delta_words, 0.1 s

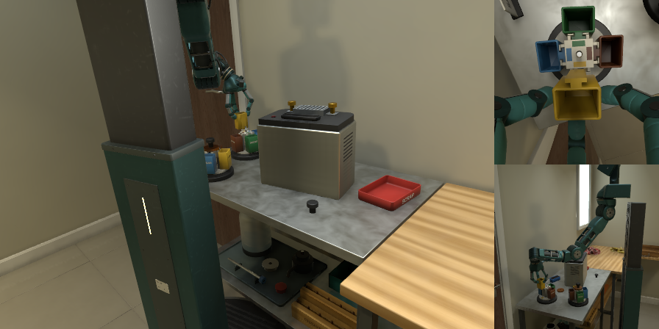R -58 309 1380, 11 98 -14, -99 12 11, 36, tips 0 -32 152, 29 17 152, -11 6 149. Base. Camera 470, -3 36 93, 100 9 0

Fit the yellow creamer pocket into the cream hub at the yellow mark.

R left 3 down 3 tipaway 1 ccw 1 close 15t500511497i486489494m504499498 B500500500
